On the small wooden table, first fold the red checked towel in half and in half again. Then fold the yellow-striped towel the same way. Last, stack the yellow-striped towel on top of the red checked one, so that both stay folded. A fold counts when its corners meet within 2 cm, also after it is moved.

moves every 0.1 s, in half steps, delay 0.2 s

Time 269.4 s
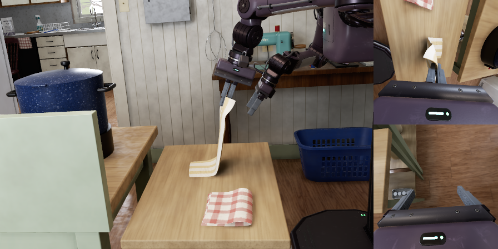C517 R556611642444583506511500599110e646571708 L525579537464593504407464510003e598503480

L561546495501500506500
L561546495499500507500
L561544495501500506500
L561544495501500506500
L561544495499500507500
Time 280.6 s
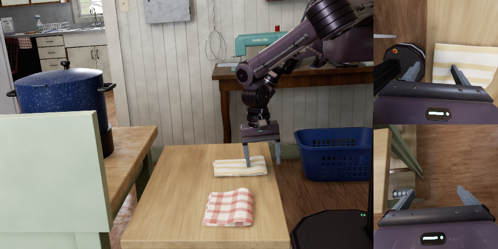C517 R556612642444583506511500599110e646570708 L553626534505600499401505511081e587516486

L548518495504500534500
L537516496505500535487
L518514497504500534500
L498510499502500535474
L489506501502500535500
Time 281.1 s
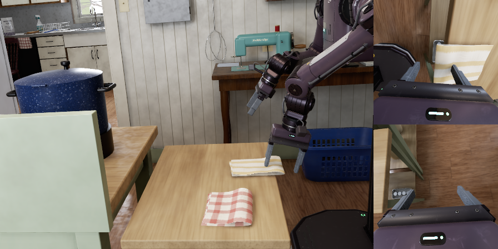C517 R556612642444583506511500599110e646571708 L565629533471596504405471510081e614519474

L488504498502500535473
Re501500498 L491506498502500535500e486524504
L494508498502502535486
L488504498504500539500
L491502498502500535490
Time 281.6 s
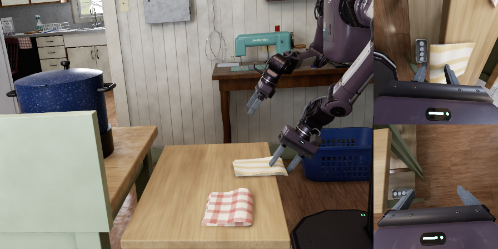C517 R556611642444583506511500599110e646571707 L562630533442581506419441509044e618520473

L490494500501500521490
L492488501499500507490
L490484502498500499490
L492482504498500499491
L495484503500500500492
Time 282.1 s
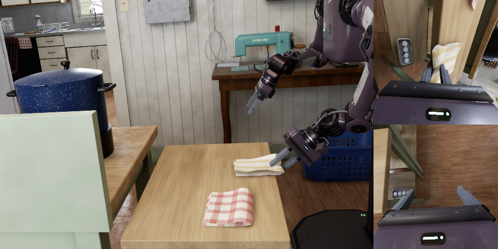C517 R556612642444583506511500599110e646571707 L558628533423563508437423507018e613529475

L492484504502500501495
L499492502500500500500
L500492500
hold
hold
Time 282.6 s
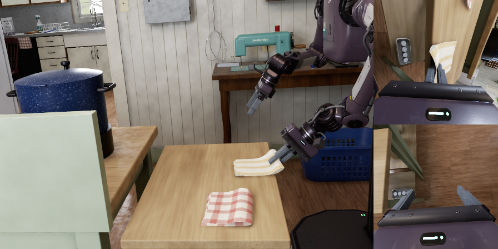C517 R556612642444583506511500599110e646571707 L557625533424564508436423507007e615526474

hold
L499478502
L493458502
L488444503501498493500
L486440504501496486500
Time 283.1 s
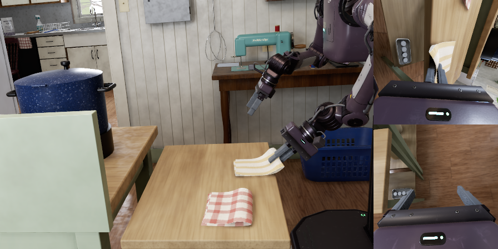C517 R556612642444583506511500599110e646571707 L557623533424564508436423507007e616525474

L486446504499496482500
L488458503498498480500
L488462503499498479500
L487462500499494479500
L487460494499488479500
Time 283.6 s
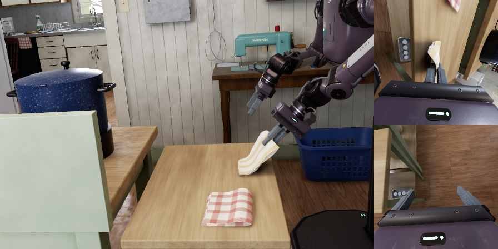C517 R556611642444583506511500599110e646571708 L552609534432573506427432505007e628512471

L485458493499484479500
L480452489500480477500
L475446483500474477500
L468442469500472477500
L464442456502470478500
